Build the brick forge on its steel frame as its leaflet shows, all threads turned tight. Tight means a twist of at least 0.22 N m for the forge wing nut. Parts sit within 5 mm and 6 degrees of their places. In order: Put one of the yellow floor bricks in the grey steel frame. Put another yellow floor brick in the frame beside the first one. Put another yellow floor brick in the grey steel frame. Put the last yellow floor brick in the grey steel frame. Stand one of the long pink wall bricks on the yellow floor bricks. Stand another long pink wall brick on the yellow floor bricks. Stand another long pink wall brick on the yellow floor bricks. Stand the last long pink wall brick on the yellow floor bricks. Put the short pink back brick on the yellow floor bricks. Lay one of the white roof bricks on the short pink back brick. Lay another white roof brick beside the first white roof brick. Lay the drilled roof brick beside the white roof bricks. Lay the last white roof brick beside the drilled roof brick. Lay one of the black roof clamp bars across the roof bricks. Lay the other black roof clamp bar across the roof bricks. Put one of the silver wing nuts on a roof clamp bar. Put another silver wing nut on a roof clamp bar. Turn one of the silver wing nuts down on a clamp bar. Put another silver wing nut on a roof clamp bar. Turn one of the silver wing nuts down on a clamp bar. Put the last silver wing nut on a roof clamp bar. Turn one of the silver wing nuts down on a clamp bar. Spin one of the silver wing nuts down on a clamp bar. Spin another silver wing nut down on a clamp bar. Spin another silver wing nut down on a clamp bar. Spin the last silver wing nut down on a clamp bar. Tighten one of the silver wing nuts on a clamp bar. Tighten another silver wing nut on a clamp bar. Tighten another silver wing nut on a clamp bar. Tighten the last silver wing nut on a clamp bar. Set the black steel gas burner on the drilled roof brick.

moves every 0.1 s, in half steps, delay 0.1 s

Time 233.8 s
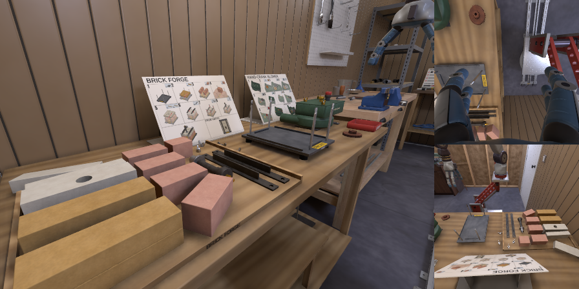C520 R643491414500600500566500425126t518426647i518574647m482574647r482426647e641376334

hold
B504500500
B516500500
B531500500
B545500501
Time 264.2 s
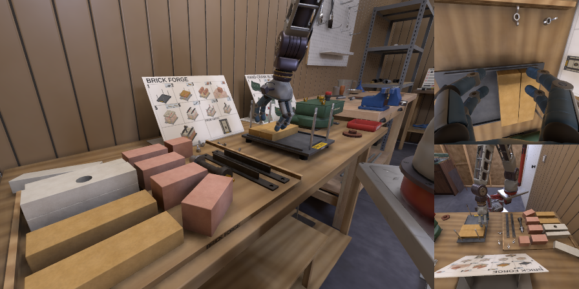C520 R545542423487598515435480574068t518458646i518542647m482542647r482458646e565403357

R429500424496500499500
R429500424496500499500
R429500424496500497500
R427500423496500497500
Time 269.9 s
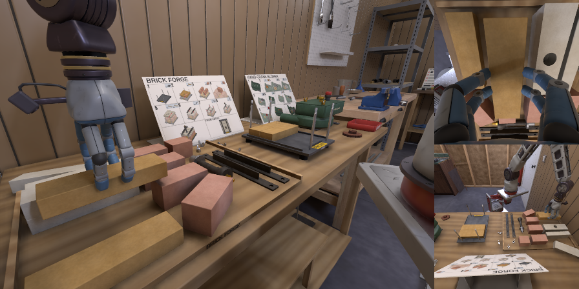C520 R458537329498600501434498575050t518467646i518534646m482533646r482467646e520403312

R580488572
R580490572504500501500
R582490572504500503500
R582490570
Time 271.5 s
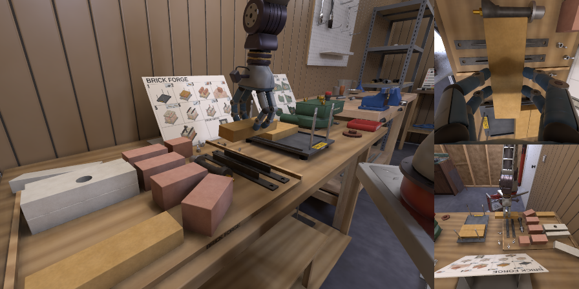C520 R529531392493599508434489575050t518467646i518534646m482533646r482467646e560392337

R577490573
R579490574
R579490574504500501500
R579490574
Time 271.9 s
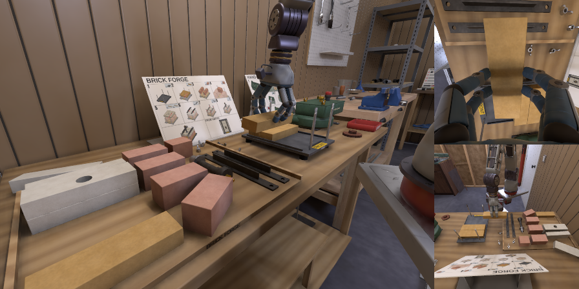C520 R547530408491599509435487574050t518467646i518534646m482533646r482467646e568394344

R579490574504500501500
R579494574
R578498571502500502500
R572522566504500503500
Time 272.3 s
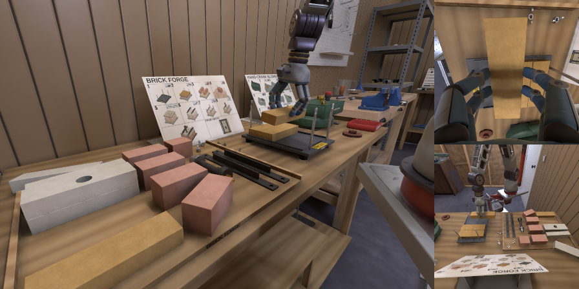C520 R564530424490599511435485574050t518467646i518534646m482533646r482467646e576398352

R563544559
R548546544
R532534529502500500500
R516516515
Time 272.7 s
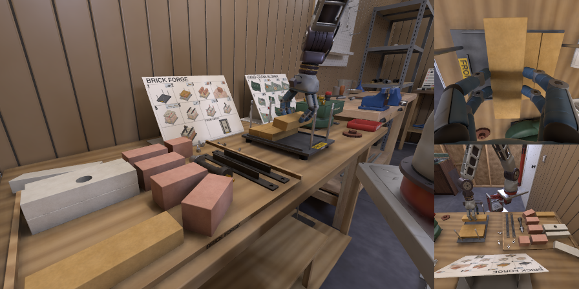C520 R575539434489599512435484574050t518467646i518534646m482533646r482467646e582406363

hold
hold
hold
hold
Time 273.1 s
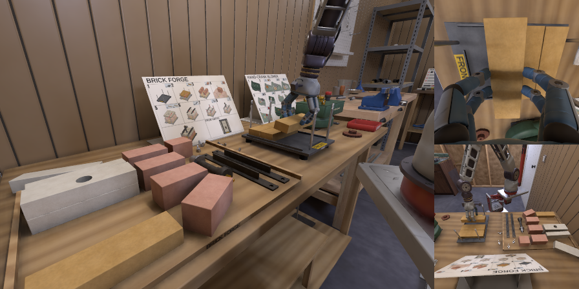C520 R576540434489599512435483574050t518467646i518534646m482533646r482467646e582406364

hold
R503510496505500505500
R505524493509500509500
R507528493
R505524497503500505500
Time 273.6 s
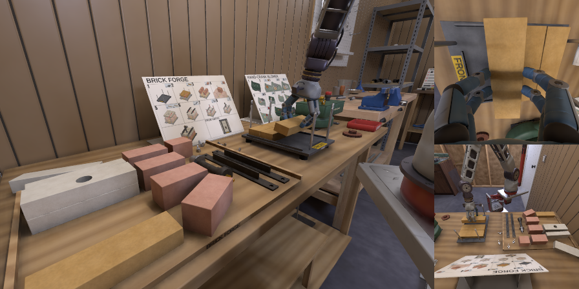C520 R576544434485598516435478573050t518467646i518533646m482533646r482467646e584408366

R500522500
R498518502
R497516504
R500514502
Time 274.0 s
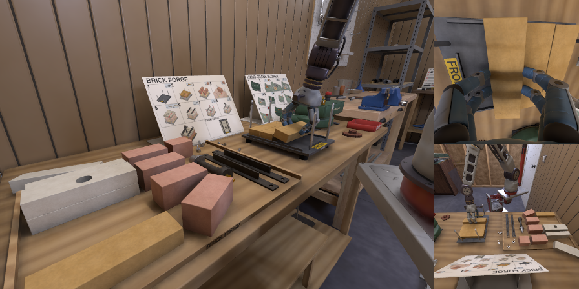C520 R576549434484597517436477573050t518467646i518533646m482533646r482467646e584411369

R500508500
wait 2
R500504500t500521494i500469490m500470491r500531490
Rt500507498i500489498m500489498r500511498
R500500500t500499500i500500501m500500501r500500501
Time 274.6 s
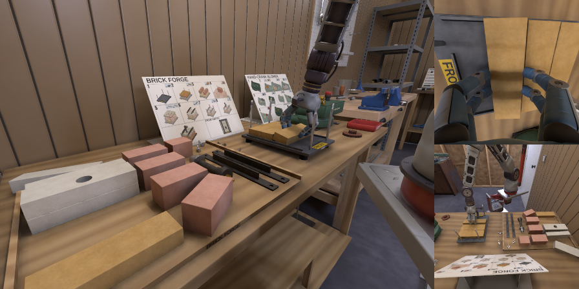C520 R576551434484597517436477573051t518467646i518534646m482534646r482467646e584411370

R500492500i500501500m500501500r500499500
R500468500t500499500
R500440498t500499500i500500499m500500499r500499500
R500414498t500496500i500504500m500504500r500495500
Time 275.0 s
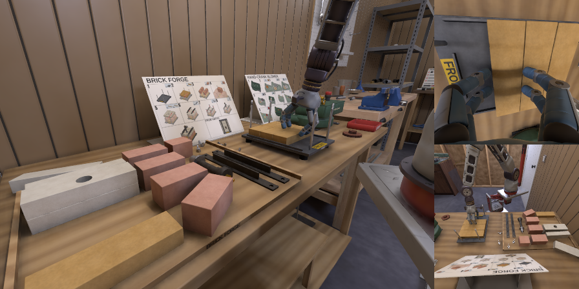C520 R576547434484597517436477573054t518466646i518535647m482535646r482466646e584408365

R498398498t500492500i500507500m500507500r500492500
R491394491t500490500i500510500m500510500r500490500
R480402476498500498500t500489501i500511500m500511500r500489500
R461426453496500497500t500489501i500512500m500512500r500488500
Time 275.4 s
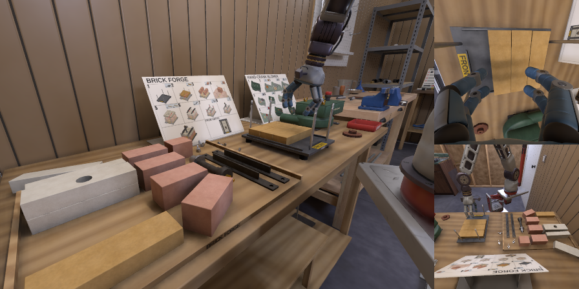C520 R575525433484597517436476573071t518456646i518543647m482543646r482457646e582397350

R442454432t500491500i500509500m500509500r500491500
R432478420496500497500t500495500
R429492415496500497500
R429508415496500497500
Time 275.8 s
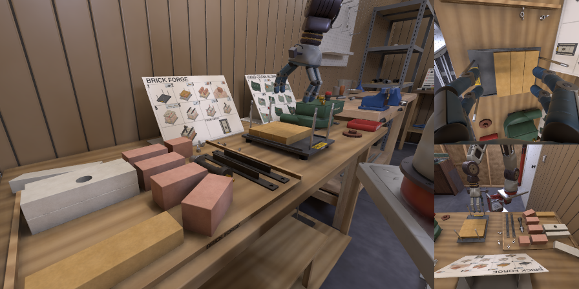C520 R562516417486598515435479574091t518446647i518553647m482553646r482447647e577390336

R430518418496500497500
R430524418496500497500
R430522418496500499500
R430522418496500499500
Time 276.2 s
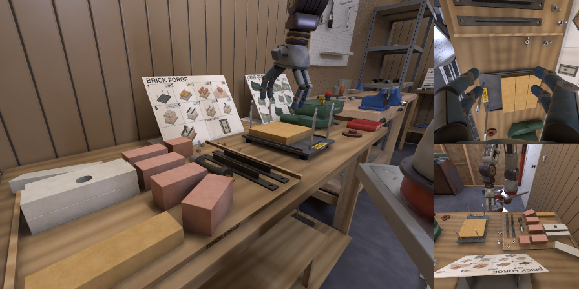C520 R546519399488598513435482574092t518446647i518554647m482553646r482447647e571388328

R430522420496500497500
R430522418496500497500
R430524418494500497500
R430522418
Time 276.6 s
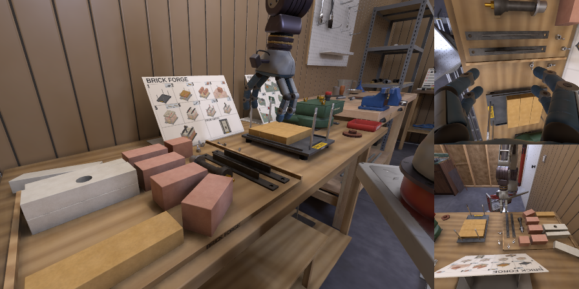C520 R531524381491599511435486575092t518446647i518554647m482553646r482447647e565387323

R430524418496498499500
R430522420496500499500
R430524420494500497500
R430522418
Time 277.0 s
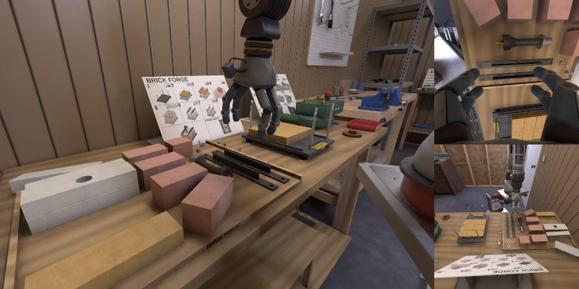C520 R515530363493599509435489575092t518446647i518554647m482553646r482447647e556388320

R428522419496500499500
R428522419496500499500
R428524419494500497500
R428522419
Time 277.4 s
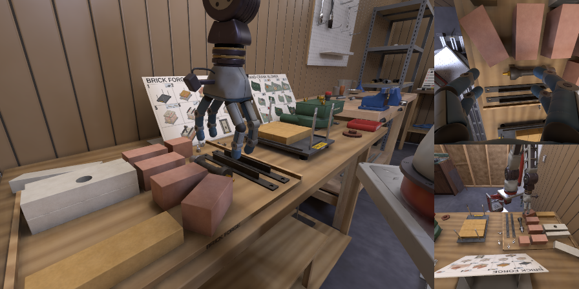C520 R500535345495600506434492575092t518446647i518554647m482553646r482447647e544391316

R428522419496500499500
R428522417494500497500
R426524419
R426524419496500499500
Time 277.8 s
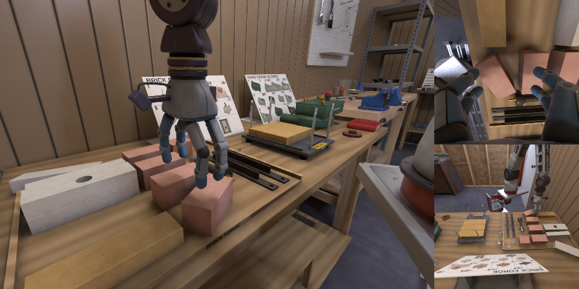C520 R484540327498600504434496575092t518446647i518554647m482553646r482447647e531396310

R428524419496500499500
R430524420496500497500
R434524422496500497500
R445520438496500499500
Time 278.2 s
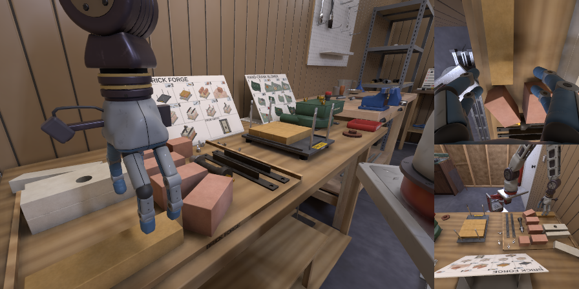C520 R469545309500600502434498575092t518446647i518554647m482553646r482447647e519403301

R461516455496500499500
R480508476
hold
hold
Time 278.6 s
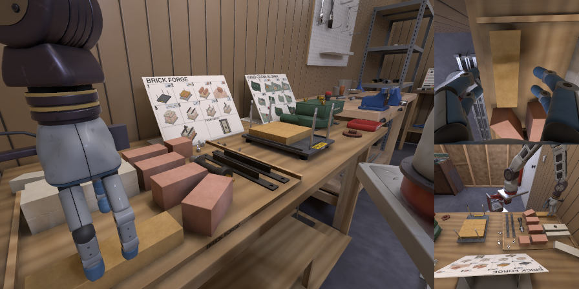C520 R461548300500600500434500575092t518446647i518554647m482553646r482447647e515406299

hold
R505516505t500504500i500498500m500498500r500502500
R511532510502500502500t500507500i500495500m500494500r500505500
R511540510t500510500i500492500m500491500r500509500
